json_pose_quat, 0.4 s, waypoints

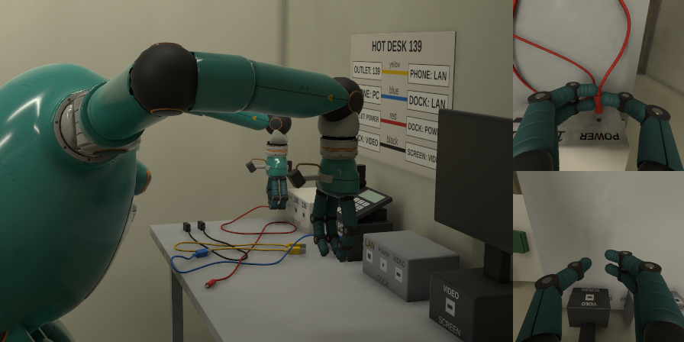R 416 -452 155, -1 0 -100, -10 99 0, 19, tips 0 -19 146, 12 17 146, -12 17 146. L 574 356 37, -3 0 -100, 5 100 0, 4, tips 0 11 128, 12 -9 130, -12 -10 130. Base. Camera -29 -1516 471, 28 95 -17, 96 -28 0
{"right": {"position": [0.416, -0.452, 0.155], "rotation": [0.004, 0.051, -0.999, -0.001], "gripper": 0.019, "thumb": [0.000, -0.019, 0.146], "index": [0.012, 0.017, 0.146], "middle": [-0.012, 0.017, 0.146]}, "left": {"position": [0.574, 0.356, 0.037], "rotation": [0.016, -0.025, -1.000, -0.001], "gripper": 0.004, "thumb": [0.000, 0.011, 0.128], "index": [0.012, -0.009, 0.130], "middle": [-0.012, -0.010, 0.130]}, "base": [0.000, 0.000, 0.000]}

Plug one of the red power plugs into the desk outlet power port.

{"right": {"rotation": [0.001, 0.050, -0.999, -0.007], "index": [0.012, 0.018, 0.147], "middle": [-0.012, 0.018, 0.147]}, "left": {"position": [0.579, 0.357, 0.038], "rotation": [0.017, -0.024, -1.000, -0.001], "gripper": 0.000, "thumb": [0.000, -0.006, 0.116], "index": [0.012, 0.005, 0.121], "middle": [-0.012, 0.005, 0.121]}}
